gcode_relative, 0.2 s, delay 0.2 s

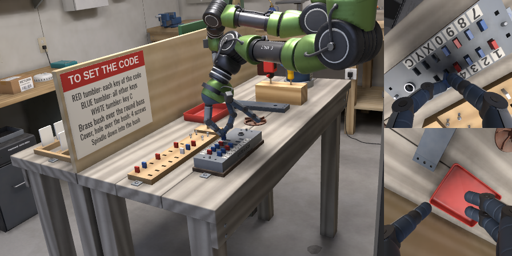R 466 -380 150, 0 0 -100, -29 96 0, 45, tips 0 -31 145, 12 30 146, -12 30 146. L 388 34 78, -8 3 -100, 88 47 -6, 45, tips 0 7 145, 12 -103 128, -12 -7 144. Base. Camera 197 1098 490, 24 -91 -34, -97 -22 -10

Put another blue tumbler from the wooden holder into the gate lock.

T1 G91 G1 X0.0 Y0.0 Z0.0 A0.0 B0.0 C0.0 S45.0
T2 G91 G1 X-0.4 Y0.1 Z-3.2 A0.0 B0.0 C0.0 S30.8
